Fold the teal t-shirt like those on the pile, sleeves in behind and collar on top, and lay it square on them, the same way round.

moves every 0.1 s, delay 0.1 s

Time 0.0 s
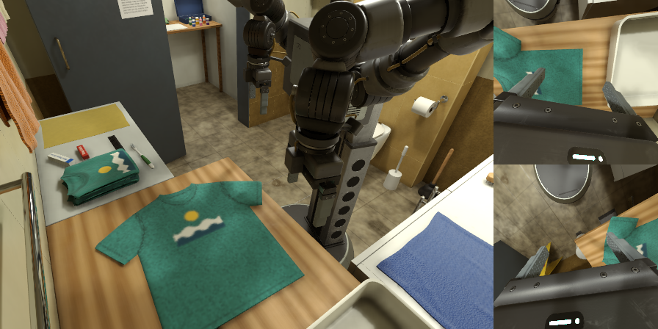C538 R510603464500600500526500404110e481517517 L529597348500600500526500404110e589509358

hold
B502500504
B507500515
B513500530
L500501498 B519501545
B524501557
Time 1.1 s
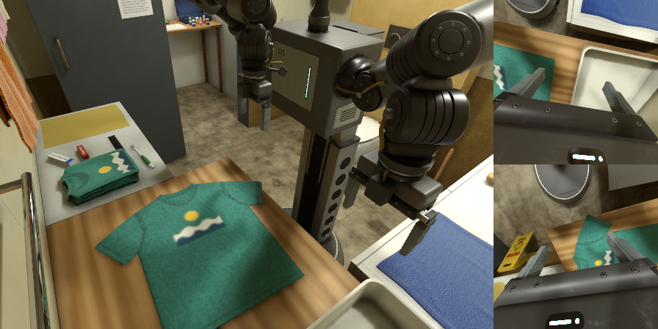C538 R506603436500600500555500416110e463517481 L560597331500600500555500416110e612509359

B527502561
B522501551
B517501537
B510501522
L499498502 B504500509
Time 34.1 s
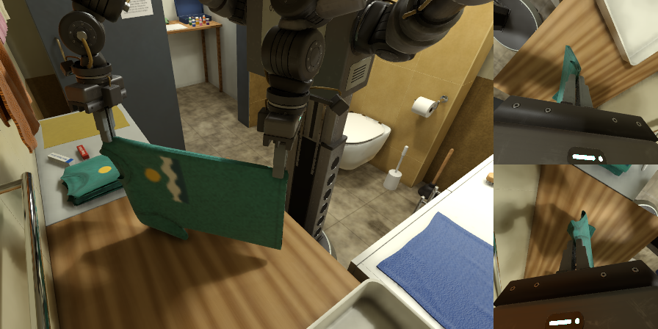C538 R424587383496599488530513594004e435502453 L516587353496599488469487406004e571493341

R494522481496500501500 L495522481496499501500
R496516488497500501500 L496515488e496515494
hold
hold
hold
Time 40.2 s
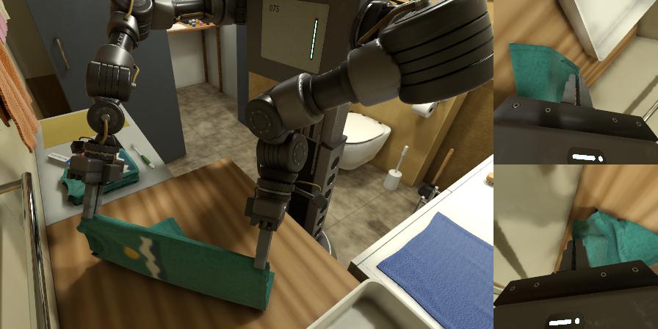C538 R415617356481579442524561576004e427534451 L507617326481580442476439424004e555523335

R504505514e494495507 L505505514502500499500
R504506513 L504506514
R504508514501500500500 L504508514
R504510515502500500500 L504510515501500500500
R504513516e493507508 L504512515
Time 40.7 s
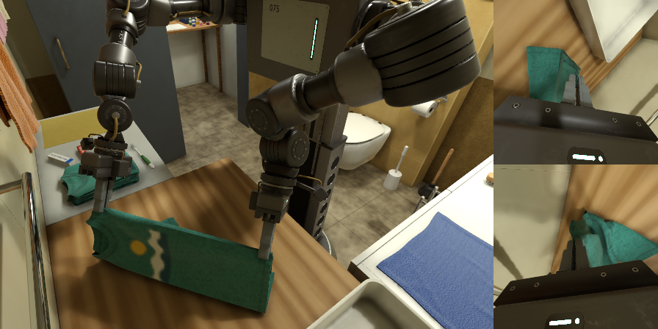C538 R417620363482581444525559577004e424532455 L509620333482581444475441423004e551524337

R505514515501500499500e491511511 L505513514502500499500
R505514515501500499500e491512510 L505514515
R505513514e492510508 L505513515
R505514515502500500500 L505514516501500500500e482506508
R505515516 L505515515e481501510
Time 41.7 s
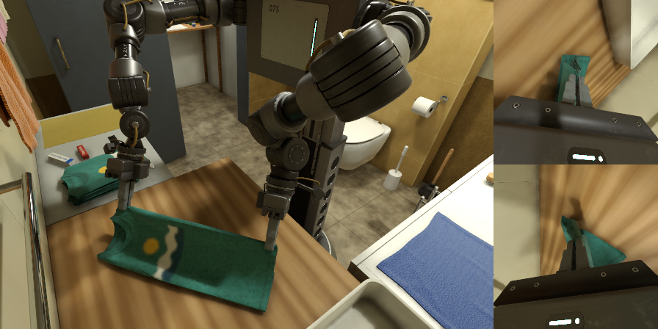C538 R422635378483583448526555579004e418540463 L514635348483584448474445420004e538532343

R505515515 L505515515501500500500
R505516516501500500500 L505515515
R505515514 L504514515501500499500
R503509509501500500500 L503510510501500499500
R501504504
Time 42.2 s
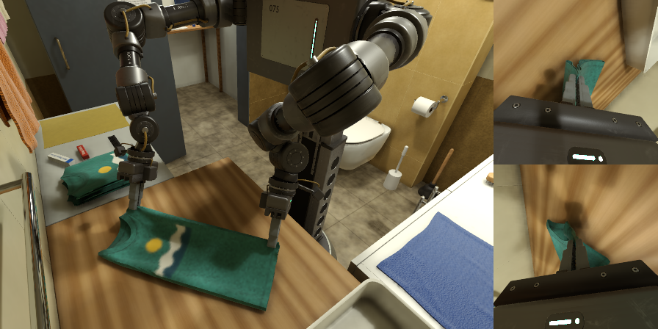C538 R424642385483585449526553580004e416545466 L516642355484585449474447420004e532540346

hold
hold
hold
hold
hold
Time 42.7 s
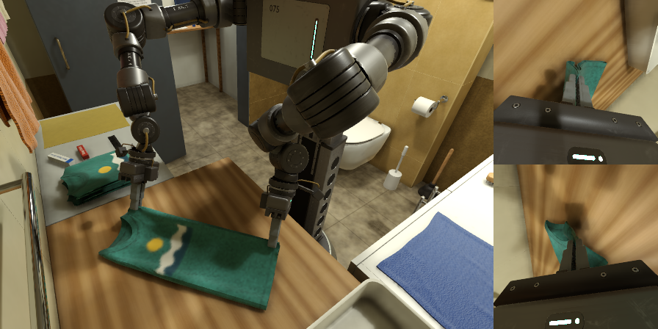C538 R424643385483585450526553581004e416545467 L516643356484585450474447419004e531542347

hold
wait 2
R501500501 L501500501
R502503507501500500500 L502503507501500500500
R504507512502500499500 L504507512502500500500
R504509515502500499500 L505509515502500499500
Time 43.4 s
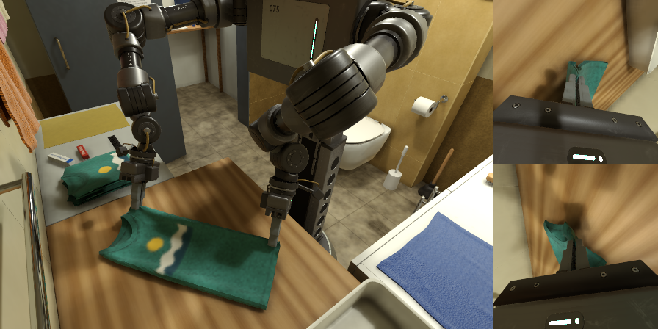C538 R425643387484585450526552581004e416545467 L517643357484585450474448419004e531542347

R504509515502500499500e496510509 L505510515502500499500
R504509514503500499500e496510509 L504509515502500499500
R504510514503500499500 L504509513503500499500
R504509512 L504509512503500499500
R504508511502500500500 L504508510503500499500
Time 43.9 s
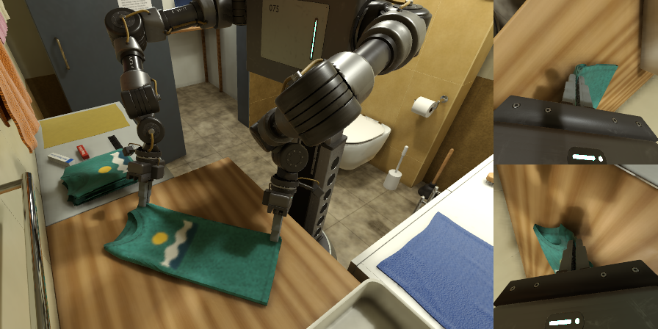C538 R427648394485587454527548583004e414549471 L519648364485588454473452417004e528547350

R504507509503500500500 L503507509
R503507508503500499500 L503507508502500500500
R502506506 L502506507502500500500
R501505506502500499500 L502505506502500499500
R502504505 L502504505
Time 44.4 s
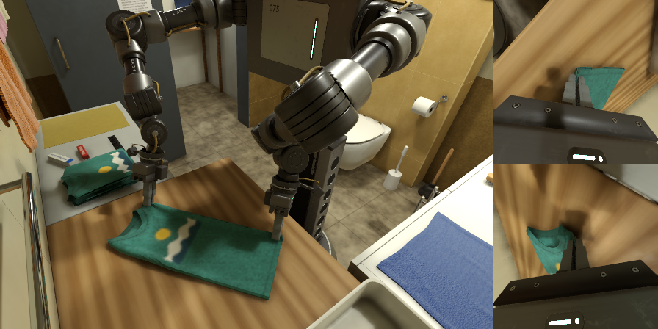C538 R428651398486589457528545585004e414551472 L520651368486589457473455415004e528551351

R501504504 L502504504
R501503503501500500500 L501502502501500500500
R500501501 L500501501
hold
hold
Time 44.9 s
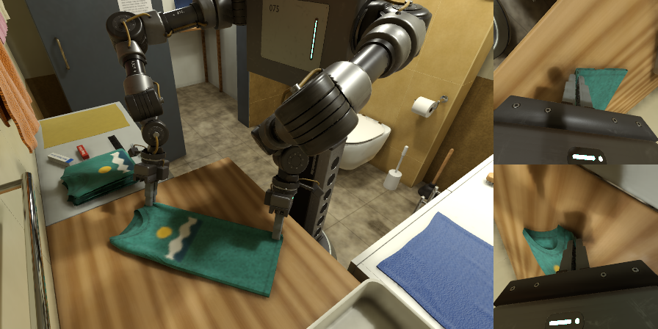C538 R429653399486590458528544585004e414552472 L521653369487590458472456414004e528552351

hold
R500499500500500500523 L500500500500500500522
hold
hold
hold
hold
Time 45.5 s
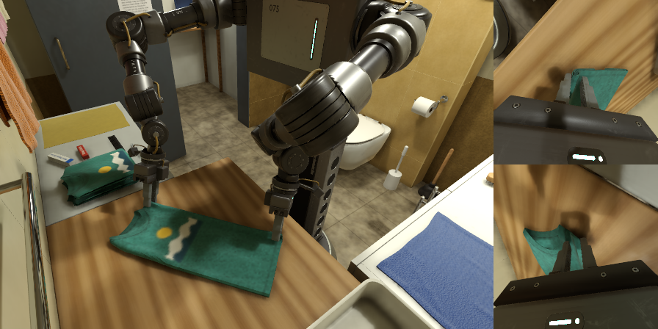C538 R429653399486590458528544585026e414551472 L521653369487590458472456414025e528552351

hold
R501498503 L501497503
R502494507 L502493507e487491508
R502489509501500500506 L503489509501500500507e485485510
R502486508 L502486508
R503484504502501499513 L500483505502501499514
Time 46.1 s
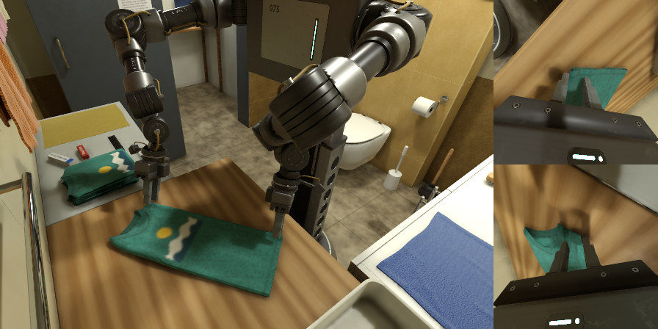C538 R429651401486590459528543586027e413550473 L522651371486590459472457414026e525549353

R504480500504502497500 L498481502504503497500
R506479497505505496506 L495480501505505496506
R508480496506507495500e505480487 L493481501505507495500
R507486497505507496500 L493485502504507496500
R503491499 L495491501503504498500
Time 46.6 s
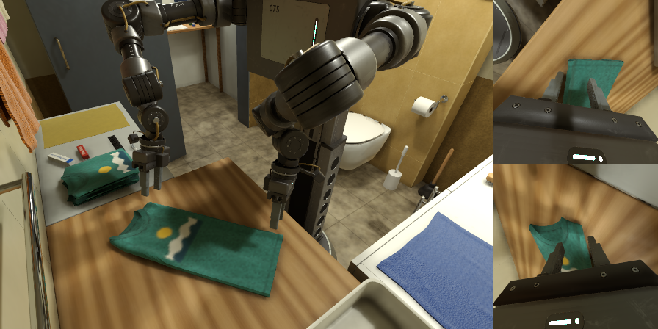C538 R432642401489593465535537586046e414542471 L520642373489593465465463414046e527539350

hold
hold
hold
R503498498501504498506 L497498499501504498506
R507495497502508496511 L493496498503508496511
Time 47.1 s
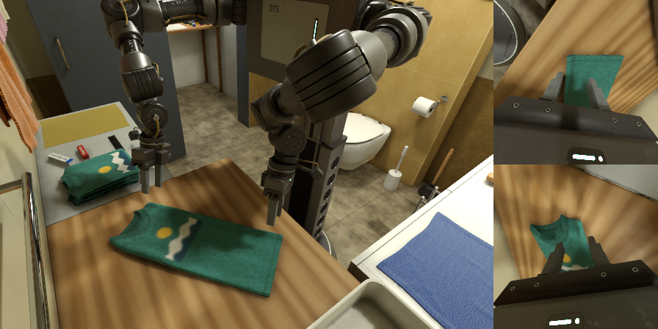C538 R432639401489594468539534586046e415540469 L519639373489594468461466414046e530536348

R510494496502511496500 L489494495503511495500
R510494496502512496514 L487494492503512495509
R510495496501513495500 L485494490503513495500
R509495497501514495500 L484495488503514495500
R511496496501514495500 L484495486503514495500
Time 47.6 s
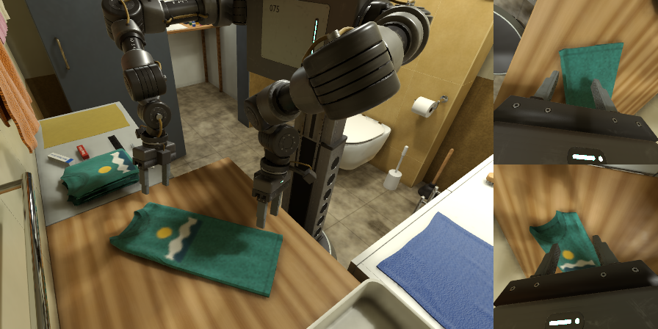C538 R436637399491596472556528578062e417540465 L513637370492596474444474421062e536532344

R511496496502514495500 L483496484503515495500
R512496495501515495500 L482496483503516496500e510492495
R511497495501516496500 L482497483503516496500e508492496
R512498496501516496500 L482497483503516496500e503494499
R512498496501516495500 L481497484503516496500e504497498
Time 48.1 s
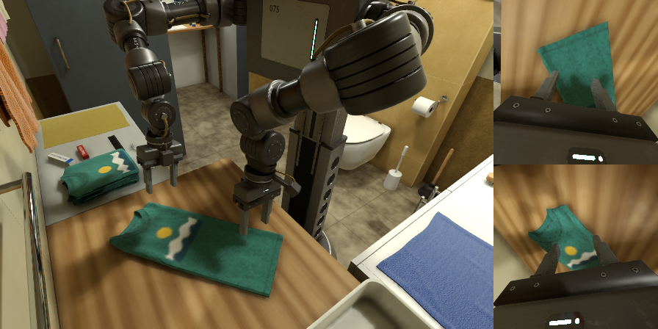C538 R442635397492597476576522562062e420540461 L505635362494598480424483438062e541529341

R512498496501515495500 L481498485502516497500e503502498
R512498495501515496500 L481498486503515497500e501507499
R512498495501514497500 L483499488503514497500e499506500
R513499495501514497500 L483499490503514497500
R514500495501513497500 L483500493503514497500
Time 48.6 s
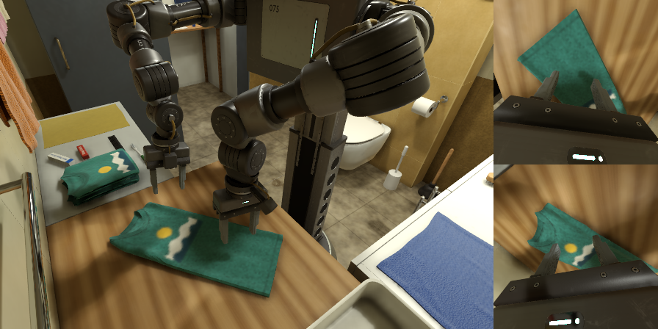C538 R448634395493598479590515540062e423542457 L495634355496599487409491459062e542530340

R513501496501513497500 L483500494503513498500
R514501496501513496500 L483501495504513498500
R513501495501513497500 L483502495504513498500
R515502494502512497500 L482502496504513498500
R515503494502512497500 L482503495503512498500
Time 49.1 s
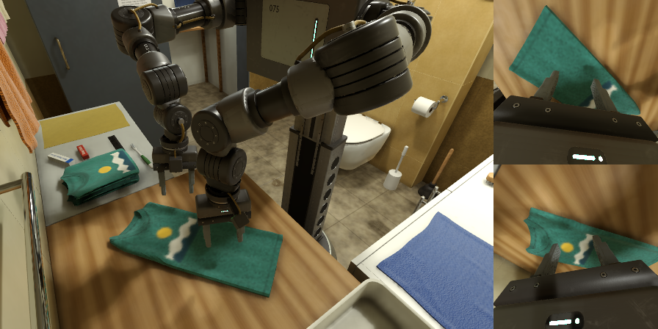C538 R454634392494598482598509519062e427544452 L487634352498600494402497481062e537531343

R515504495501512497500e512503488 L482503496503512499500
R515504495501512498500 L481504497503512499500
R515504495501512498500 L481504497504512499500
R516505494501512498500 L481505498504512499500
R516506494501511498500 L481506498504512499500e484515512
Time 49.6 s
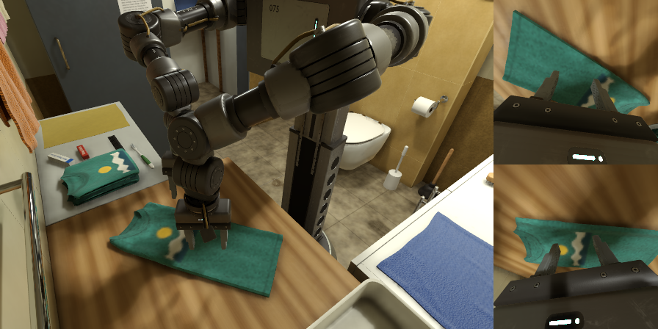C538 R462636389495599486600504498062e433546446 L478636350500600500400500502062e530533348

R517506494501511498500 L480506499504511499500
R517507494501511498500 L481507499504511499500
R517507494501511498500 L481507500503511500500
R517507493501511498500 L481508501504511500500e479519521
R516507494501510499500 L482507502504510500500
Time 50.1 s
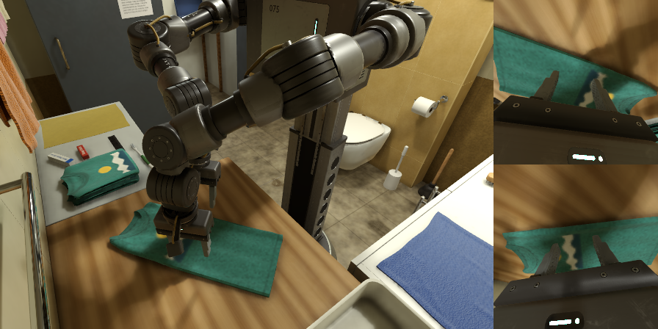C538 R470639386496599489598501479062e440551441 L468639350502600507402501521062e521539356

R511505496501507499500 L488505501
R505502498 L494502500500503500500
hold
hold
R500500501
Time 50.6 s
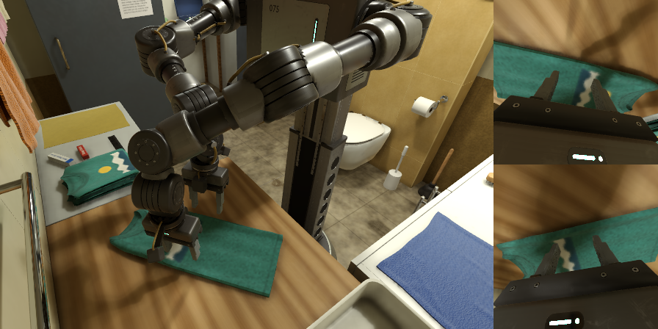C538 R474641384497599490595500469062e444553438 L463642350504599510405500531062e515545363

R500503500 L501502500
R500508500 L501507500
R501513499 L501513500
R501517498 L501517500e499517505
R501517498 L502517501e500520505
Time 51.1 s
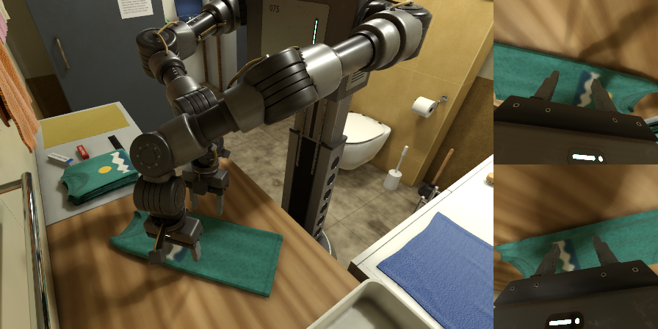C538 R474644384497599490595500469062e445555438 L463644350504599510405500531062e515547363

R501515498 L502516500e500515504
R501513499 L501513500e500509504
R501512500 L501512500e499509505
R500509500 L500509500
R500508500 L500508501
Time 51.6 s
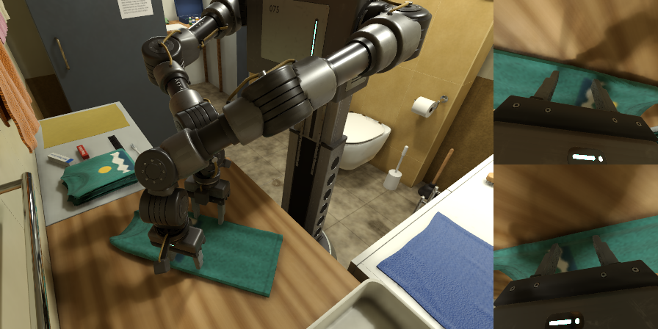C538 R475652383497599490595500469062e447560438 L464651350504599510405500531062e514554366

R500506500 L500506501
R500504500 L500504500
R500503500 L500503499
R500503500 L500503500
hold
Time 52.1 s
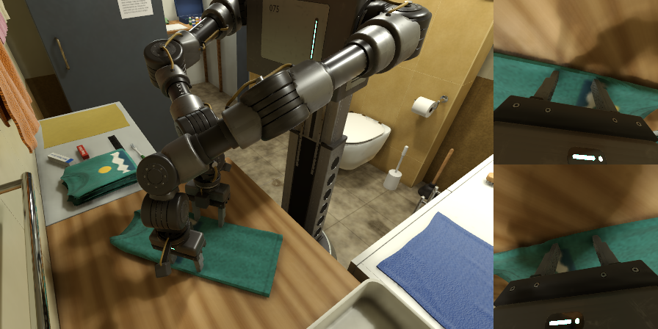C538 R475655383497599490595500469062e448562438 L464654350504599510405500531062e513556367

L500502500
hold
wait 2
R500502500 L500502500
R500503500 L500503500
hold
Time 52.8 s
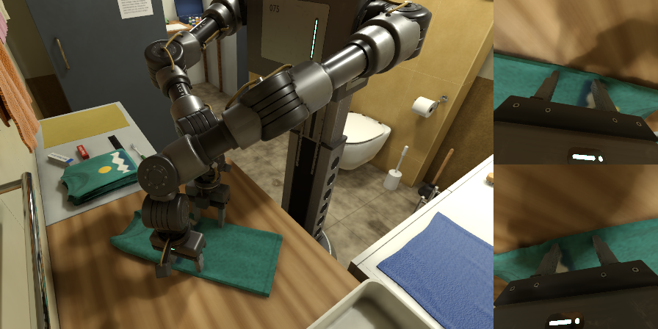C538 R475655384497599490595500469062e448562438 L464655350503599510405500531062e513557368

hold
R500502500500500500490 L500502500500500500490
R500502500500500500490 L500502500501500500490
R500502500500500500490 L500502499501500500490
R500502500500500500503 L500502500500500500490
L500502500500500500504
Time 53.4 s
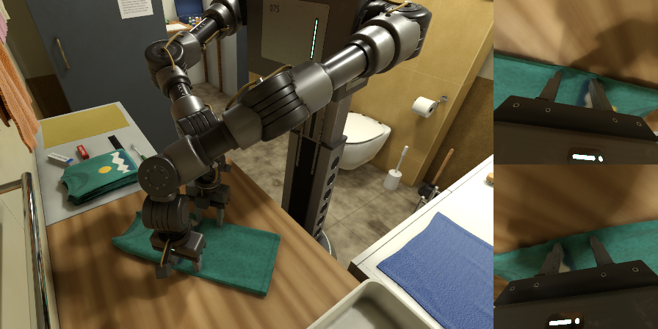C538 R475655383497599490595500469053e448562438 L464655350503599510405500531052e513557368

hold
hold
hold
R500502500501500500492 L501502500500500500490
L501502500500500500490
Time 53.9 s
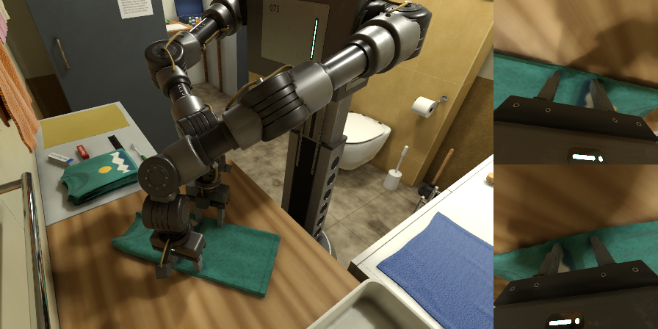C538 R475655383496599490595500469056e448562438 L464655350503599510405500531056e513557368

L501502500500500500490
L500502500
L500502500500500499504
hold
hold
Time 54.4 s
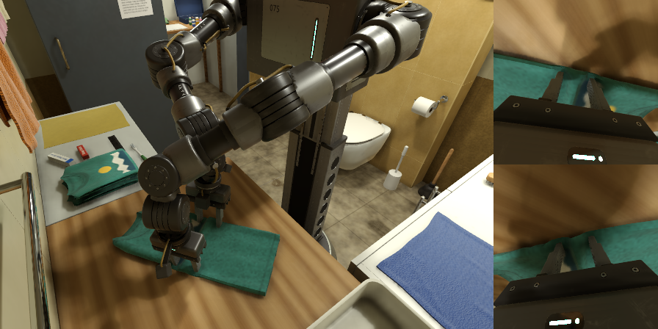C538 R475655383496599490595500469048e449562438 L464655350503599510405500531046e513557368

R500502500500500500503
R500502500500500500495 L500502500500500500490
L500502500500500500490
hold
L500502500500499500504
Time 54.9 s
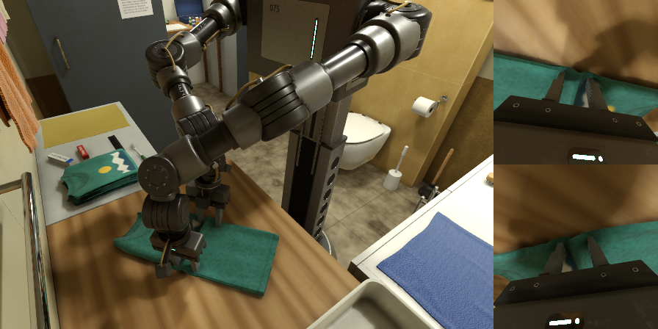C538 R475655383496599490595500469043e449562438 L464655350503599510405500531040e513557368

R499502500500500500493 L500502500500499500497
hold
hold
hold
R500502500500500500494 L500502500501500500492
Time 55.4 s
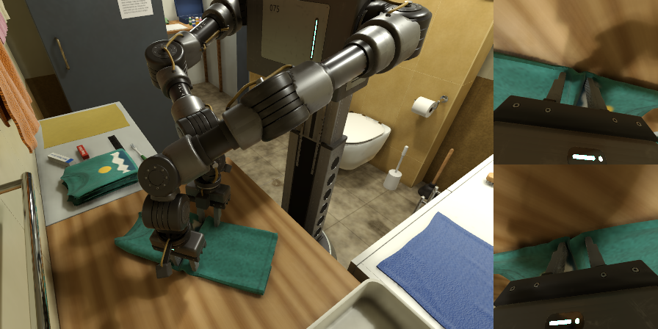C538 R475655383496599490595500469036e449562438 L464655350503599510405500530038e513557368

hold
hold
hold
R500502501501500499493 L501502500500500500494
hold
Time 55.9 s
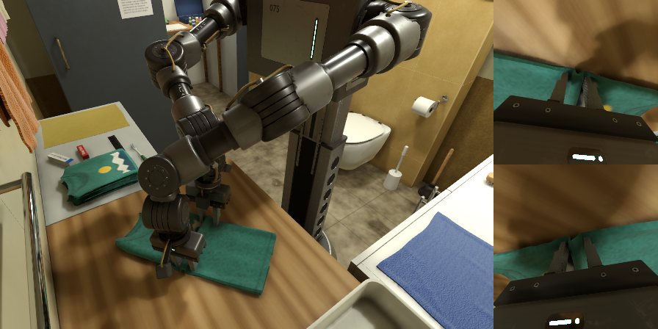C538 R475655383496599490595500469024e449562438 L464655350503599510405500531025e513557368

hold
R500502500500500500500 L500502500
R500502500500500500495 L500502500500500500494
hold
hold
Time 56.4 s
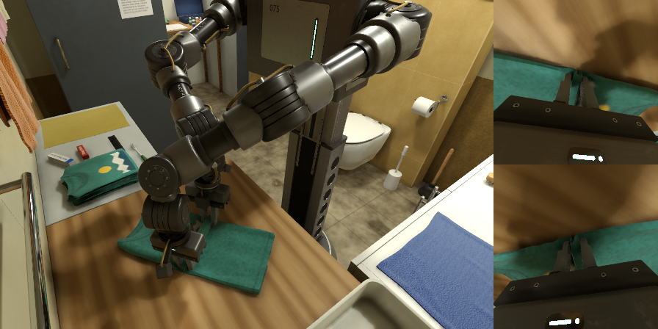C538 R475655383497599490595500469019e449562438 L464655350503599510405499531019e514557367

hold
R500502500500500500493 L500502500500500499493
hold
hold
hold
R500502501500500500494 L500502500500500500494
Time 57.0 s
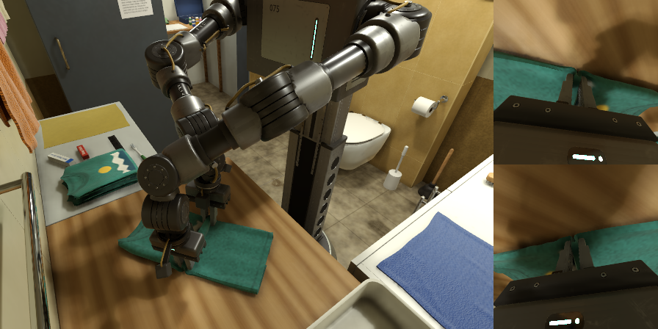C538 R475655383497599490595500469013e449562438 L464655350503599510405500531013e513557368

R500502501500500500494 L500502500500500500494
hold
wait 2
R499502500501500500500
hold
hold
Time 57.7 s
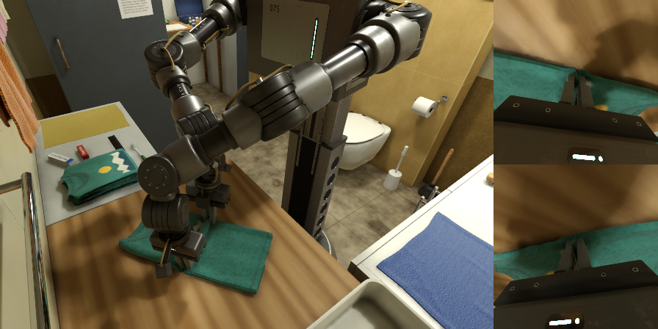C538 R475655383497599489595500469008e448562438 L464655350503599510405500531008e513557368

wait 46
R499500501 L500500500
R499497501 L500497500
R499494501 L500494500
R499491500 L499491500
R499489500 L499488500
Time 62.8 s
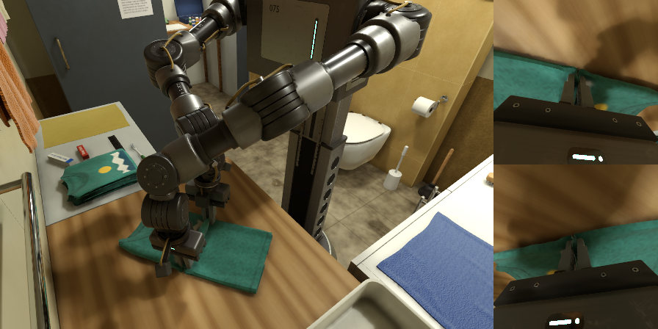C538 R475654384497599490595500469008e448561438 L464654350503599510405500531008e514556367

R499486501 L499486500
R499485501 L499484501
R498483501 L498483501
R498482500e495485500 L498481501
R498481501 L499482501
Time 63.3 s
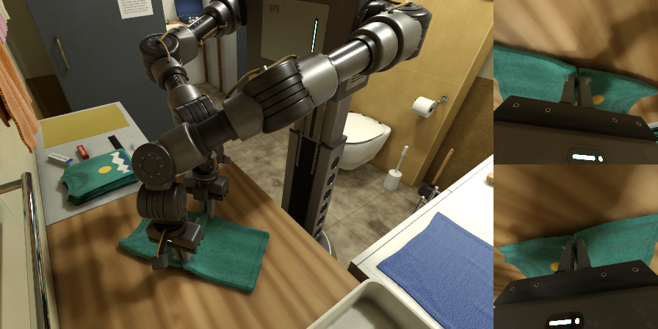C538 R474647384497599490595500469008e446557438 L463647351503599510405500531008e514550365

R499481501 L498481500
R499481501 L498481501
R499481501 L498481501
R498481501e497481499 L498481501
R498481501e497477499 L499481501
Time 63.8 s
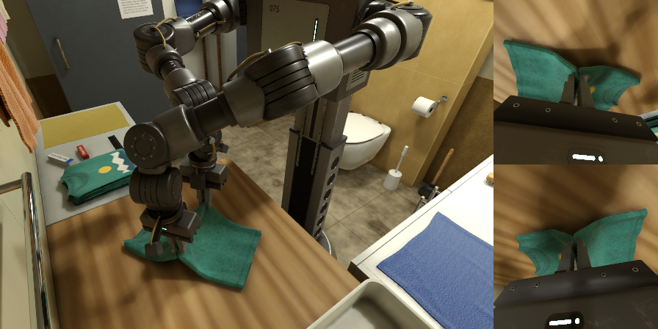C538 R473638384497599490595500469008e444551438 L462638351503599510405500530008e515544363

R498481500e498480499 L499481500
R499482501e498484500 L499481501
R499482501 L498482501
R498483501 L498483501
R499486501e498486500 L499486501
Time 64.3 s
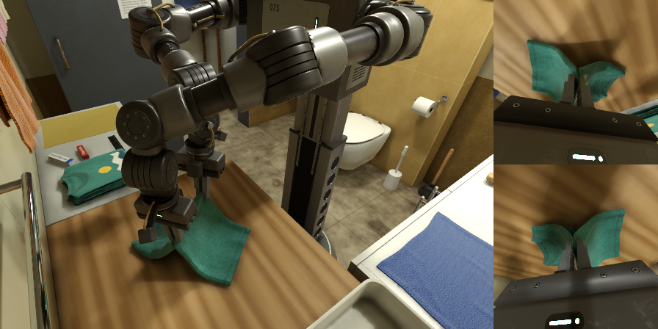C538 R472629384497599490595500469008e442541438 L461628351503599510405500531008e515537362

R499491500 L499490500
R500496500
hold
hold
hold
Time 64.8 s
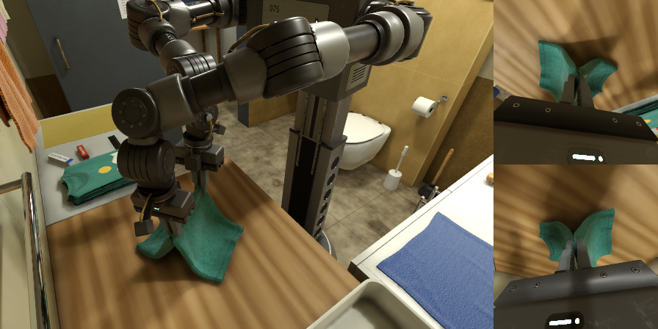C538 R472625384497599490595500469008e442537439 L461625351503599510405500531008e515534362

hold
R500494501 L500493500
R499488501e499485501 L499487500
R498484501e500479501 L499484500
R499484501e499481502 L499485501
R499485501e499486502 L499485501
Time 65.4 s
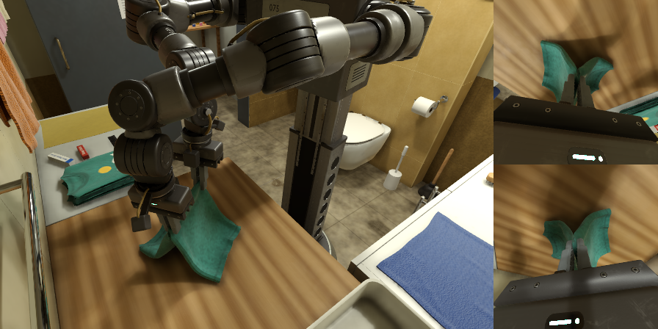C538 R471621384497599490595500469008e442533439 L461621351503599510405500531008e516532362

R499485501 L498484500
R498486501 L498486501
R498486501e500485502 L498486501
R498485501e501482502 L498485500
R499486501e502482502 L499485500
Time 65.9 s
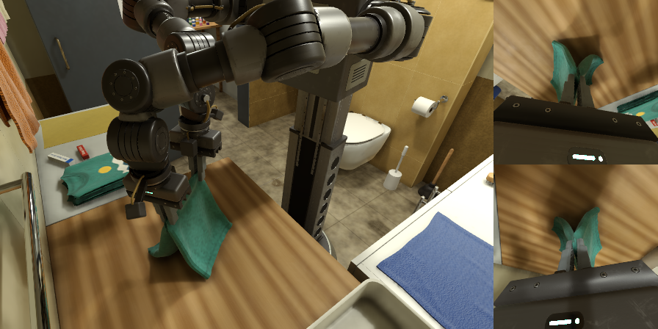C538 R471614385497599490595500469008e441526440 L460614351504599510405500531008e515527363

R500486501e501487502 L500487500
R499486501e500487503 L499487500
R498487501500499500500e499490503 L499487500500499501500
R498488501500498500500 L499487501
R498488501501498500500 L500487500500498501500
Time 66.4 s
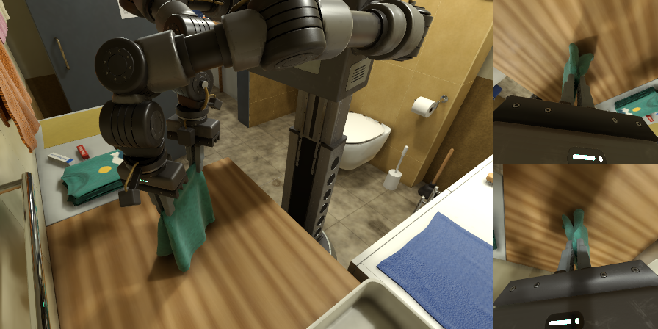C538 R470607385497599490595500470008e442519441 L459607351503599510405500530008e516523364

R498487501501498501500 L501487500501498501500
R498487502500497501500 L501488499501497501500
R498487501500497501500e501485504 L501487500500497501500
R496487502500496501500e504481503 L501487500500496501500
R495486502501495502500e506479503 L501486500500495502500
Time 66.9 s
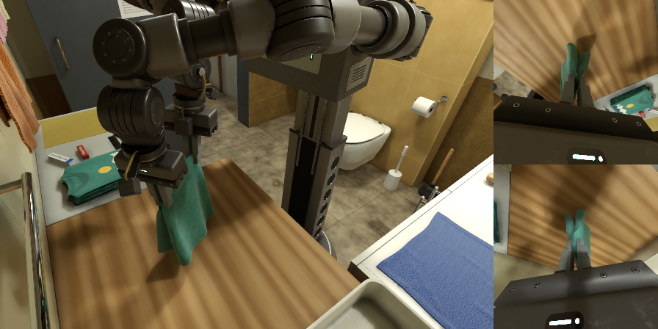C538 R469601386496599490596501474008e442514442 L460601351501599511404498526008e518519362

R493486503501493503500 L503486500501493503500e513486490
R493486502501491503500 L503485500501491503500e517486488
R492486502501490504500 L505486499501490504500e519488485
R491487502501489505500 L504487500500489504500
R490488502500489505500 L505488500500489505500
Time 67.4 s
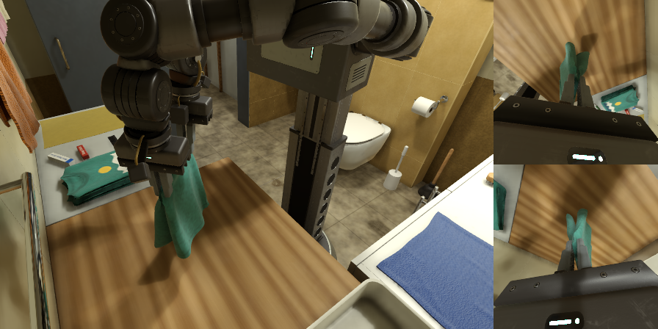C538 R466594387492599491599506486008e443506444 L461594351495599511401493514008e524513357

R491490501500489504500 L505489500500489505500
R491491501500489504500 L505491500500489505500
R491492501500489504500 L504493501500489504500
R491493501500489505500 L504494501500489504500
R490494500500489505500 L504494502500489504500
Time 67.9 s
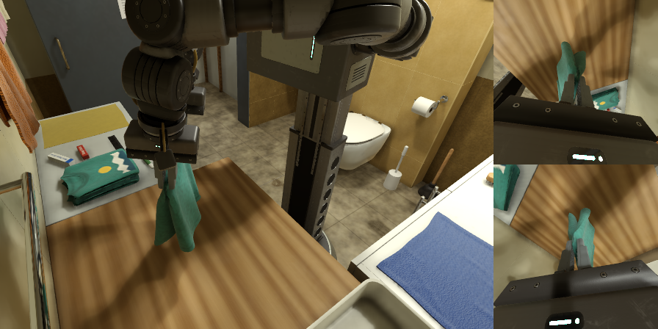C538 R461589387487599489599514505008e444501446 L463589351485598509401485495008e534512349

R491495500499488505500 L505494502499489504500
R491495500499488504500 L506495502499488504500
R491496500499488504500 L506496502499488505500
R491497500499489504500 L505497503499489505500
R494498500499493503500 L503498502499493503500
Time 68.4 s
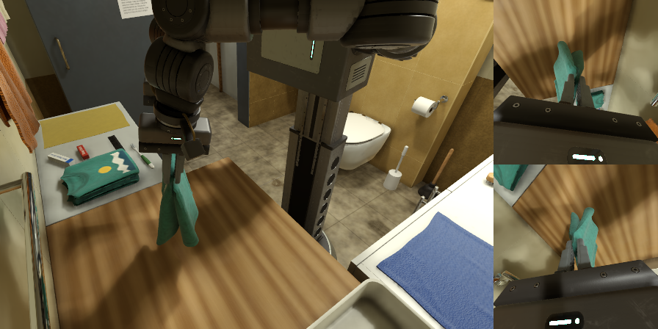C538 R456587387482597485595521524008e443498449 L465587352476597505405478476008e542512344

R498499500 L501500501500497501500
hold
hold
hold
hold
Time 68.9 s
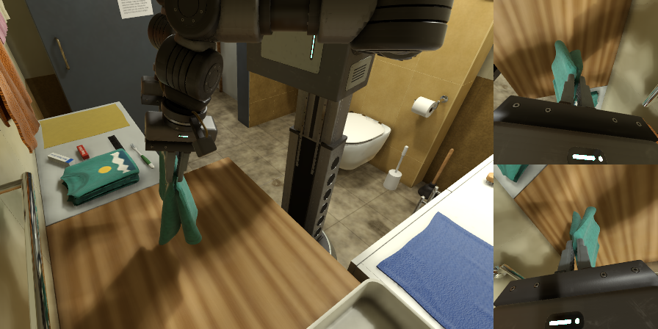C538 R455586387480597483592524530008e442497449 L466586353474596503408476470008e545513342

L501499500
hold
hold
hold
hold
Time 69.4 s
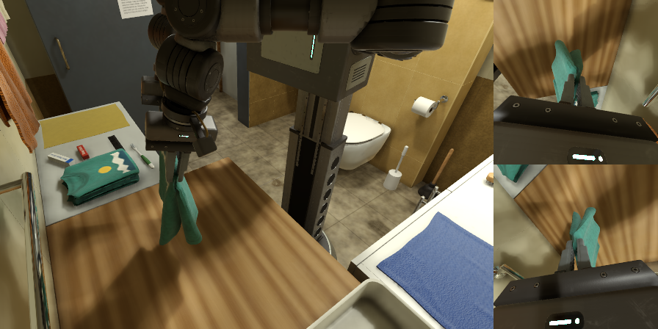C538 R455586387480597483592524530008e442497449 L466586353474596503408476470008e545513342

hold
hold
hold
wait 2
L500500500 B500500496
B500500485
